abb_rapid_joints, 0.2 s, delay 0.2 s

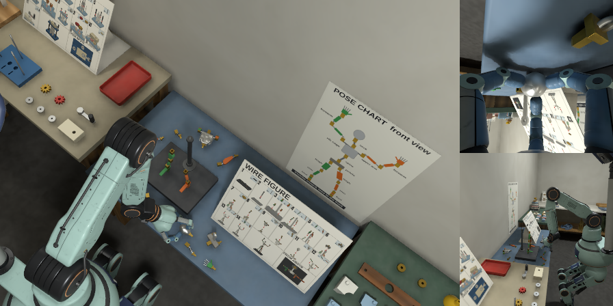R joints -3 45 138 -125 49 136, 320 -131 677, 30 -59 -75, 94 7 32, 30, tips 0 -25 132, 19 11 132, -20 11 131. Torso joints 186. Base. Camera -33 -398 2192, 41 18 -89, 57 -82 9
MoveAbsJ [-3.4,45.4,138.2,-125.4,49.4,136.1], vmax, fine, tool0;
g_MoveTo 30.3;
Set_thumb [0.0,-25.1,132.1];
Set_index [18.6,10.7,132.1];
Set_middle [-20.0,11.2,131.4];
Set_torso [186.4];
Set_base [0.0,0.0,0.0];

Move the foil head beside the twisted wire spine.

MoveAbsJ [-3.2,45.4,138.2,-125.6,49.3,136.3], vmax, fine, tool0;
g_MoveTo 41.6;
Set_thumb [0.0,-31.2,132.1];
Set_index [23.7,13.5,132.2];
Set_middle [-24.0,13.7,131.4];
Set_base [0.0,0.1,0.0];
